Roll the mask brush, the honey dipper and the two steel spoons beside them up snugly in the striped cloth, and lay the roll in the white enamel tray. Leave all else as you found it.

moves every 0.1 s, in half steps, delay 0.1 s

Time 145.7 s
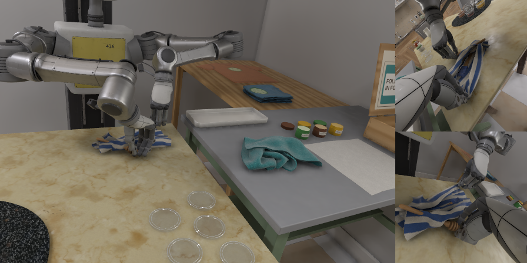C526 R471617445500600500548500588002t517541634i525567635m506550635r489553631e382561452 L478614492499599514492486599000t518453634i525445636m506450634r489449631e543549571

Lt502482493
Lt502482493
Lt502482492
Lt502482492
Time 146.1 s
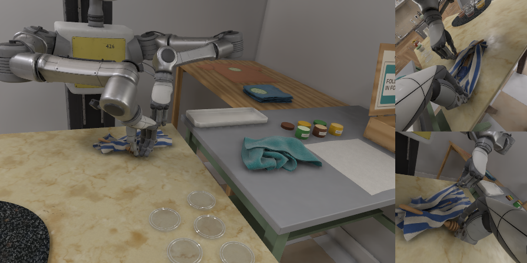C526 R472617444500600500548500588002t517541634i525567635m506550635r489553631e383562453 L478614492499599514492486599000t518453634i525445636m506450634r489449631e543549571

Lt502482492
Lt502482493
Lt502482493
Lt502482493
Lt502482493
Lt502482492
Lt502482492
Lt502482492
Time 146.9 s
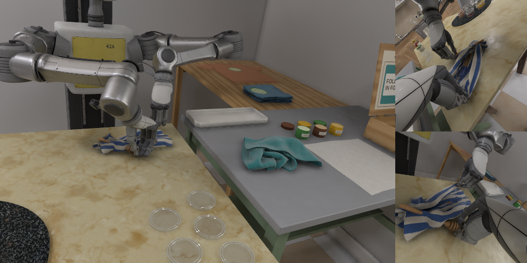C526 R472617444500600500548500588002t517541634i525567635m506550635r489553631e383561453 L479614492499599514492486599000t518454634i525445636m506450634r489449631e543549571

Lt502481493
Lt502481493
Lt502481493
Lt502482492
Lt502482493m500502499
L498504501t501490496i499505498m501497500r500495501
L498510501t499505499i500495499m501487501r500486501
L499512502t497515500i500487500m501483501r500483500
